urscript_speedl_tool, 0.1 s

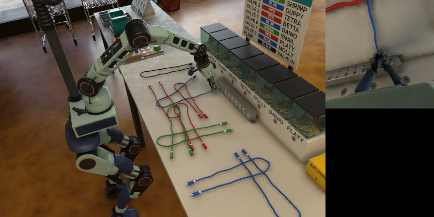R 196 889 1232, 32 94 12, -34 0 94, 13. Base. Camera 929, -7 63 77, 99 10 0

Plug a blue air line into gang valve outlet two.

speedl(in_tool([-0.017, -0.003, 0.009, 0.00, 0.00, 0.00]), a=5)
rq_move(255)
set_base([0.000, 0.000, 0.00])
